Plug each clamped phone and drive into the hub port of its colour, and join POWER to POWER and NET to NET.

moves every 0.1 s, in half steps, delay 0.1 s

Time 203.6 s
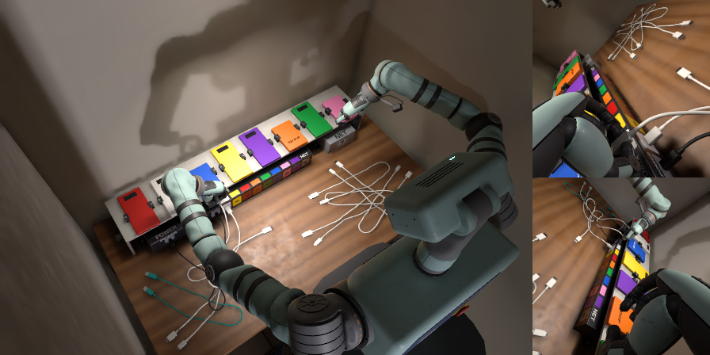C557 R569758464497600508406500467011t514522590i514556591m505537563e653726434 L470795415505600500417504445002t515471590i515451591m505462552e482748342

L498498503
L496500502
L498502503
hold
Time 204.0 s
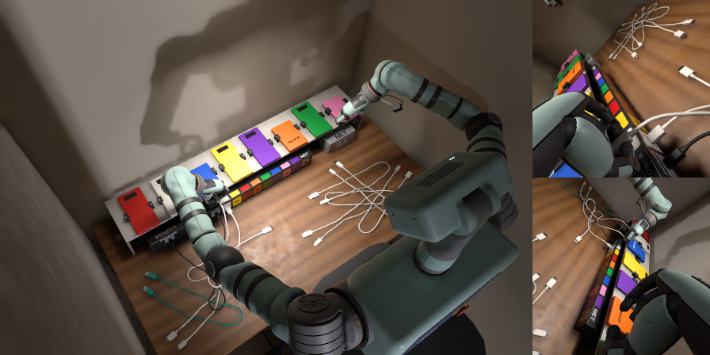C557 R569758464497600508406500467011t514522590i514556591m505537563e653726434 L470794417505600500417504445002t515471590i515451591m505462552e482746344

L497500501t500494498i501507496
Lt500493497i502508495
L497500501t500491496i502509494
L499500502t500490496i502510494
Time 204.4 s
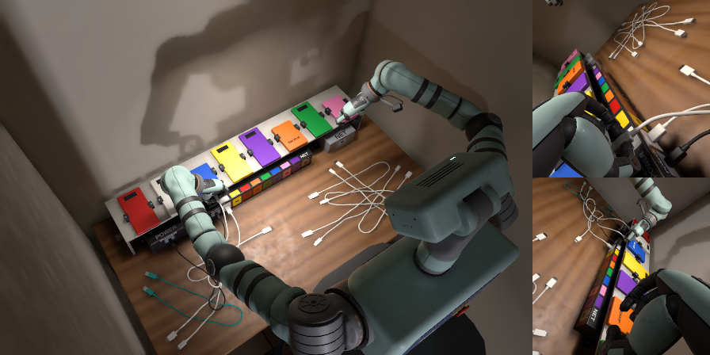C557 R569758464497600508406500467011t514522590i514556591m505537563e653726434 L469795417505600500417504445002t515471590i515451591m505462552e483746345

Lt500489495i502511493
Lt500488494i502512492
hold
Li502512492
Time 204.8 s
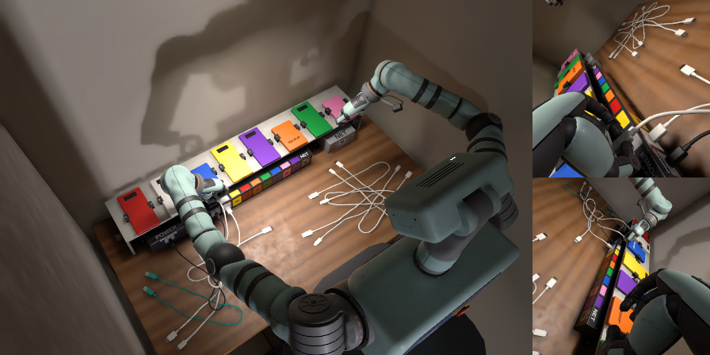C557 R569758464497600508406500467011t514522590i514556591m505537563e653726434 L469794417505600500417504445001t515471590i516451591m505462552e483745345

hold
hold
hold
hold
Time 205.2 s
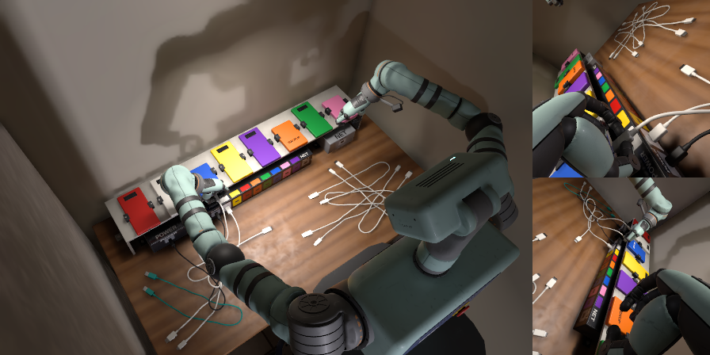C557 R569758464497600508406500467011t514522590i514556591m505537563e653726434 L469794417505600500417504445001t515471590i516451591m505462552e483745345

hold
hold
hold
L497502501500504500500
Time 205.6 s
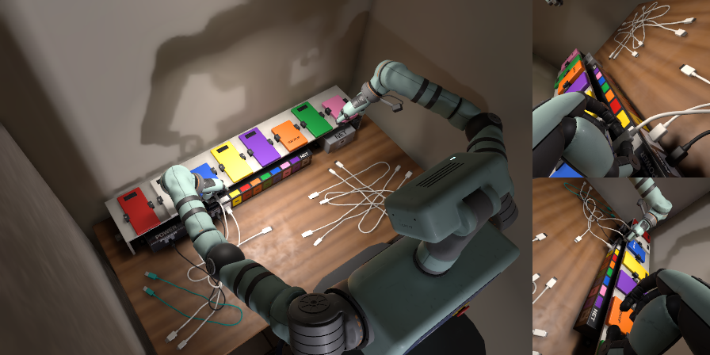C557 R569758464497600508406500467011t514522590i514556591m505537563e653726434 L469794417505600500417504445001t515471590i516451591m505462552e483745345

L496502502500508500500t502483491i503517488m500500501
L497500505500508500500t502480488i504519485
L497500505500510500500t502479487i504520484
L497498505500512500500
